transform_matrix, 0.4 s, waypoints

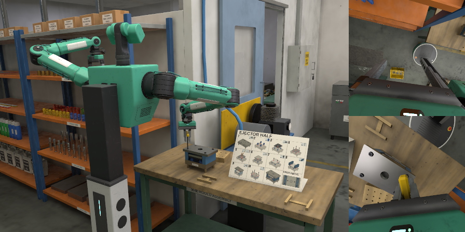R 499 -91 199, -4 -2 -100, -62 78 1, 15. L 301 504 642, 0 0 -100, 0 -100 0, 110. Base. Camera -1069 -1122 773, 79 57 -22, 58 -82 -4
right matrix: -0.780 -0.624 -0.036 0.499 -0.624 0.781 -0.015 -0.091 0.038 0.010 -0.999 0.199; gripper: 0.015
left matrix: 1.000 0.000 -0.002 0.301 0.000 -1.000 -0.002 0.504 -0.002 0.002 -1.000 0.642; gripper: 0.110
base: 0.000 0.000 0.000

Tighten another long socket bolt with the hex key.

right matrix: -0.991 -0.123 -0.043 0.498 -0.124 0.992 0.004 -0.090 0.042 0.009 -0.999 0.197; gripper: 0.000
left matrix: 1.000 0.000 0.000 0.301 0.000 -1.000 -0.001 0.504 0.000 0.001 -1.000 0.642
base: 0.000 0.001 -0.001
